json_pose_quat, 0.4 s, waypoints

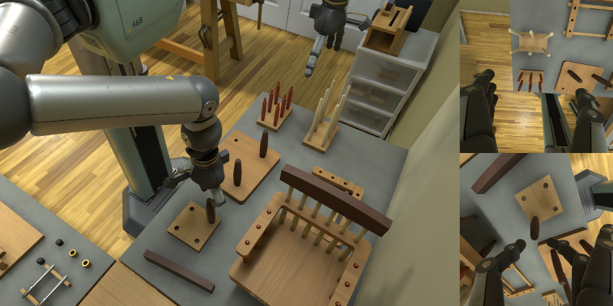R 443 -226 164, 0 1 -100, -92 40 0, 33, tips 0 -27 145, 23 99 133, 0 25 147, -23 98 133. L 512 225 318, 0 0 -100, 0 -100 0, 126, tips 0 76 145, 23 -74 147, 0 -74 147, -23 -74 147. Base. Camera 694 -523 823, -33 52 -79, 84 54 0
{"right": {"position": [0.443, -0.226, 0.164], "rotation": [0.002, -0.549, 0.836, 0.002], "gripper": 0.033, "thumb": [0.000, -0.027, 0.145], "index": [0.023, 0.099, 0.133], "middle": [0.000, 0.025, 0.147], "ring": [-0.023, 0.098, 0.133]}, "left": {"position": [0.512, 0.225, 0.318], "rotation": [0.000, -1.000, 0.000, 0.001], "gripper": 0.126, "thumb": [0.000, 0.076, 0.145], "index": [0.023, -0.074, 0.147], "middle": [0.000, -0.074, 0.147], "ring": [-0.023, -0.074, 0.147]}, "base": [0.000, 0.000, 0.000]}

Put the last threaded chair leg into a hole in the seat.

{"right": {"position": [0.445, -0.229, 0.163], "rotation": [0.003, -0.559, 0.829, -0.001], "index": [0.023, 0.103, 0.128], "middle": [0.000, 0.024, 0.147], "ring": [-0.023, 0.104, 0.129]}, "left": {"position": [0.513, 0.226, 0.317]}}
